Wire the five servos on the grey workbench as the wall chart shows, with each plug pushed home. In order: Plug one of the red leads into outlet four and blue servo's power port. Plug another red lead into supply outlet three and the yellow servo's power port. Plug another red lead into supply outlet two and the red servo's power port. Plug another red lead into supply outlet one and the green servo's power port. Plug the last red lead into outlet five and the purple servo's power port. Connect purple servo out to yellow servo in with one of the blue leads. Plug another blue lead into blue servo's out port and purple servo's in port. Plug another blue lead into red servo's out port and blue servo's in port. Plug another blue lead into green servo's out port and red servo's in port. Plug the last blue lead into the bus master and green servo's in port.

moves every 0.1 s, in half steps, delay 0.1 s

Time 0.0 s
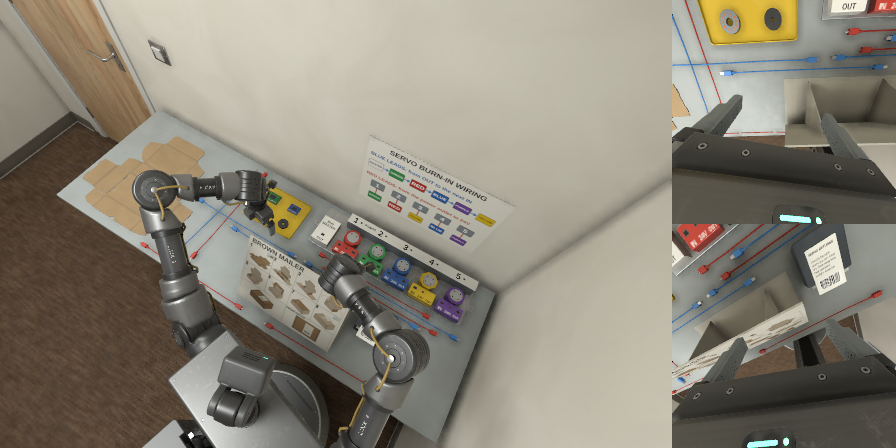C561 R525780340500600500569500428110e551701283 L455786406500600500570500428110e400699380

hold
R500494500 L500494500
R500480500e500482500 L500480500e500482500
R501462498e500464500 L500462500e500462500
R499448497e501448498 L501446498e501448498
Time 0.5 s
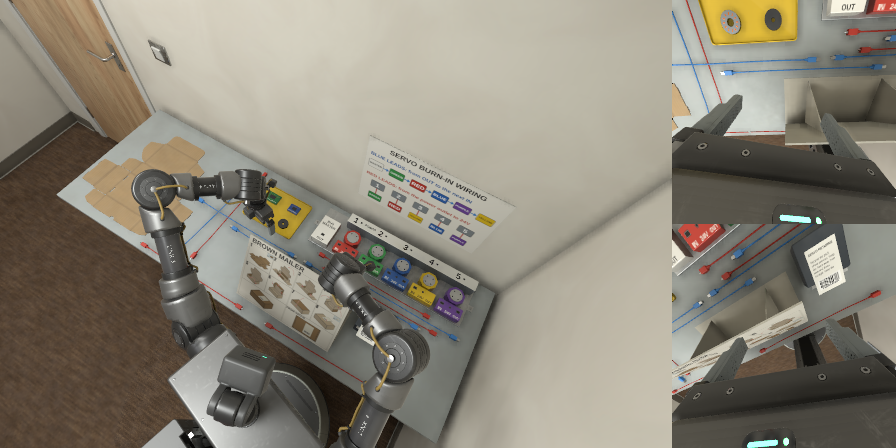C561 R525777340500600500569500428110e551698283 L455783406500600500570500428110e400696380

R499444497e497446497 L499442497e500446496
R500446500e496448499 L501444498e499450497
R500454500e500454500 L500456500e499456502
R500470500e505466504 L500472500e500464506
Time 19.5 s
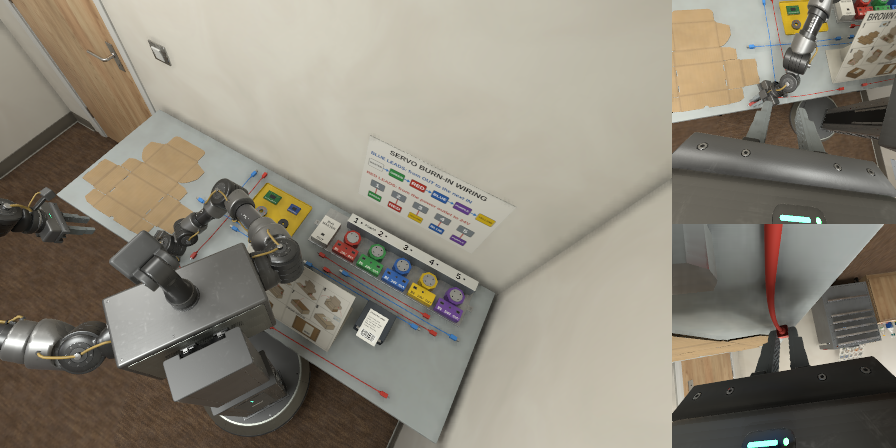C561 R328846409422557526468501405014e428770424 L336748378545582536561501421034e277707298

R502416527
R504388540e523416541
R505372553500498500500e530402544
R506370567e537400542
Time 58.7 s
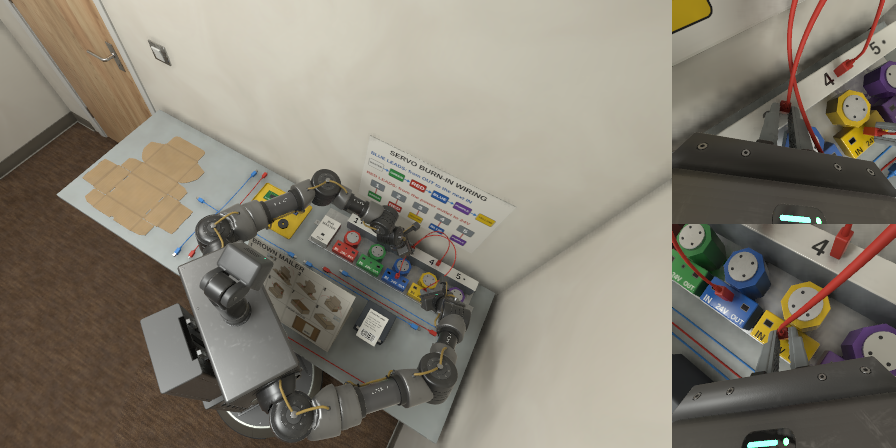C561 R610836364486581557597499525014e585754277 L600828406557581516525501403014e509752423

R502510501 L500510500
R502506501 L500506500
R502502501 L500502500
R502500501 L500500500499500504500
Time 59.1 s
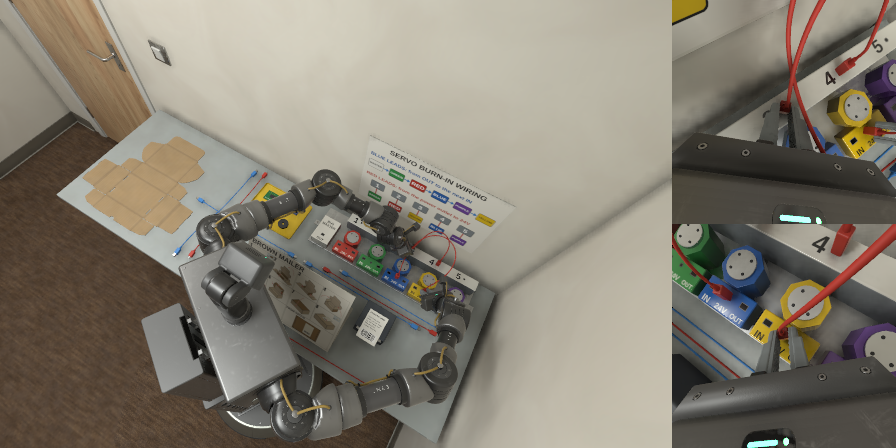C561 R611836364486581557597500525014e585753277 L600829406556581515525501403014e509752423

hold
hold
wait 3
R500500500500500500510 L500500500500500500510
R500500500500500500507 L500500500500500500507
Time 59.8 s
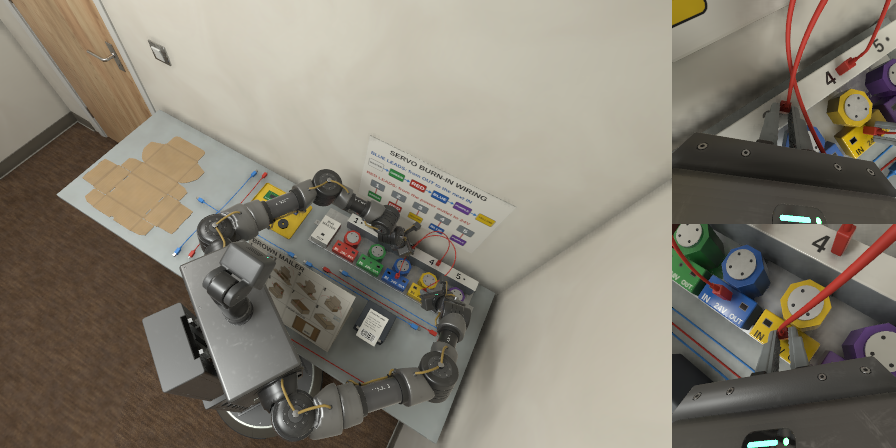C561 R611836364486581556597500525014e585753278 L600829406555582515525500403014e509752423

hold
hold
R501496498 L498496499
R500486494 L493486497
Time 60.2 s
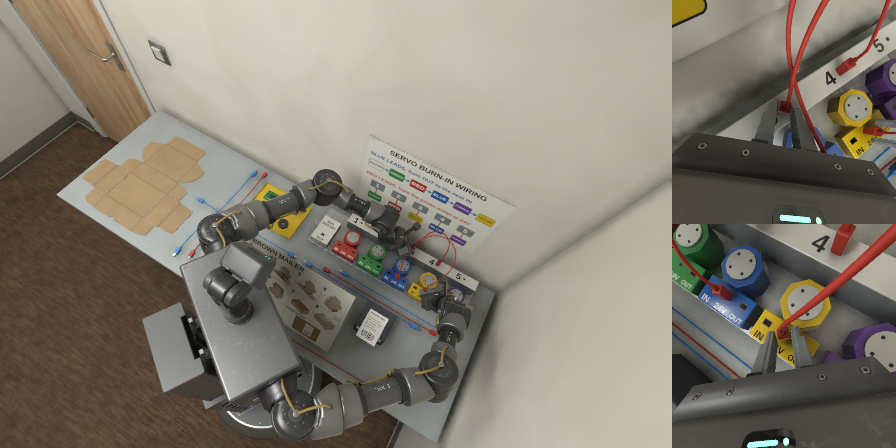C561 R611836364486581556597500525021e585753277 L600829406555582515525500403021e509752423

R504466484 L482466495
R507440471 L469442492e485460527
R512412453 L455414489e481438531
R513392439 L440392483
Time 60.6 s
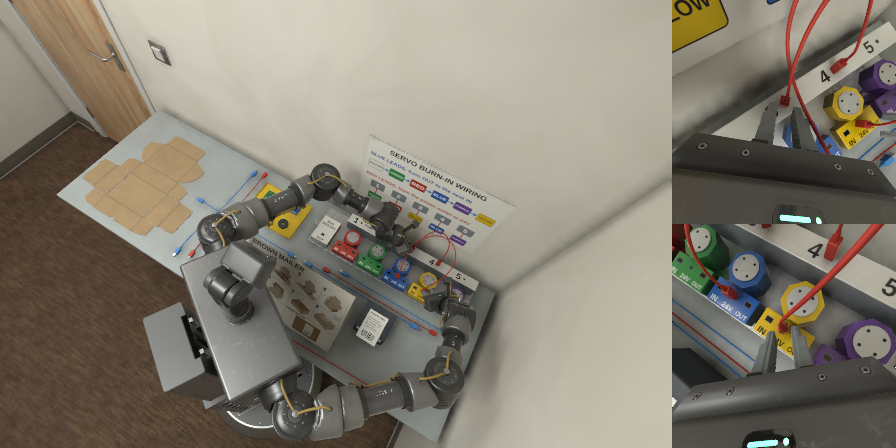C561 R612826359486581556597500525021e587746270 L595819404556582515525500403021e507745427

R513380428501498498500 L428378481499502502500
R508372424501492496500e503410415 L421372482499506502500
R491374428504478491500 L413374486500516504500
R463378434507454481500 L407376492501532509500e437404546
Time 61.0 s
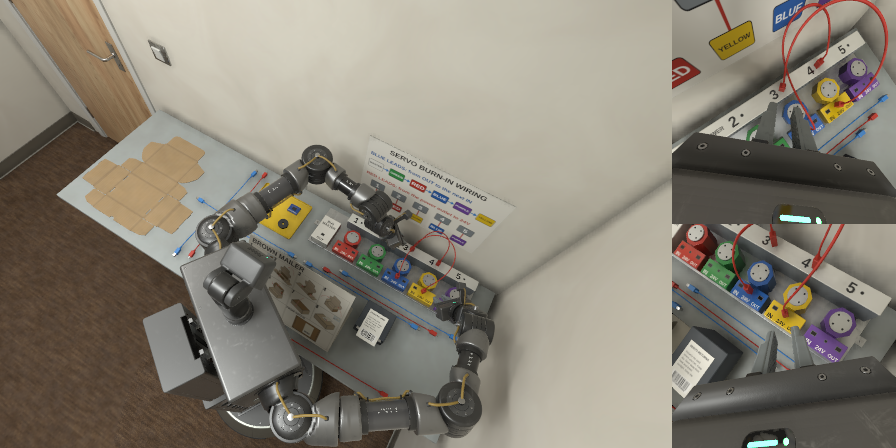C561 R614803345486581557595496530021e589730254 L580796401556582512520500402021e499730435

R435398451511432472500 L402384498500548511500e414398555
R413426470514416465500 L403394505499564513500e400416560
R400462493519410462500 L408414509498574510500e392452563
R394488513521408463500 L419436516497584507500
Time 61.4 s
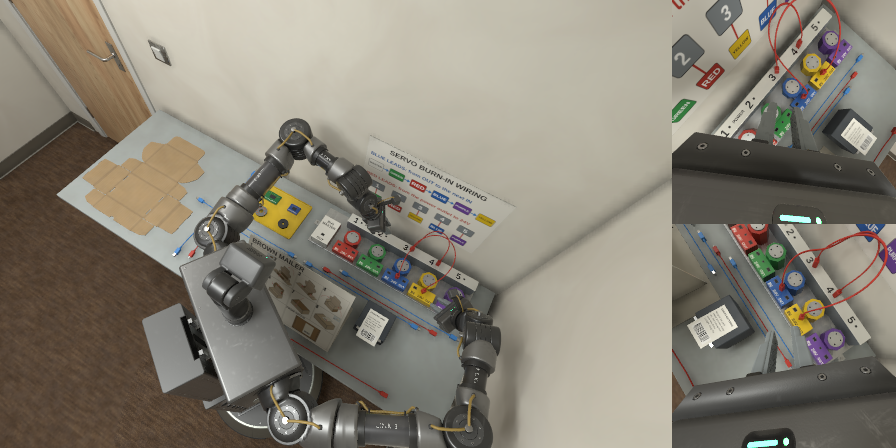C561 R599787338476580554566473570021e586717244 L562775401551586492483501401021e481715446

R393506523525408464500 L429452522496590500500
R392510524529408464500 L436462522493590495500
R394510523533410466500 L445468519492578493500
R394510523536410467500 L458474514492560493500
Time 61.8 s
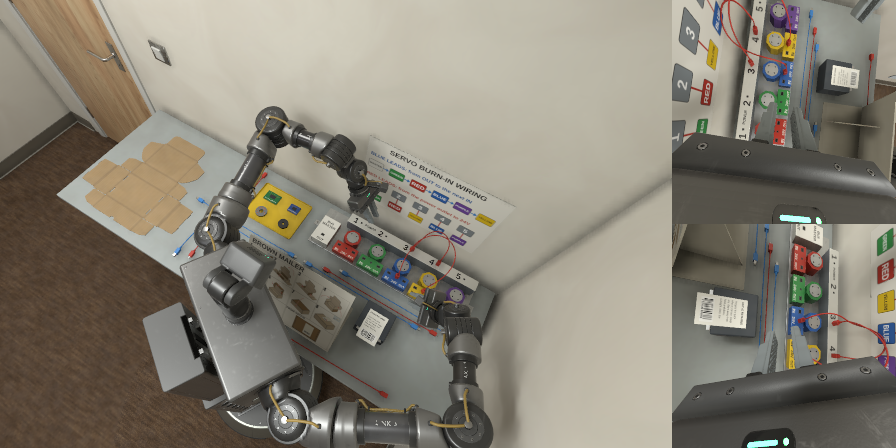C561 R579789342463578550508449586021e586716247 L550767405540584463433499426021e466716454

R397516529539410466500e501498541 L476482508494538493500
R407526535543410467500e502504555
R412532543546410469500e503510565 L498500499
R417538547550410470500e503518570 L500500500
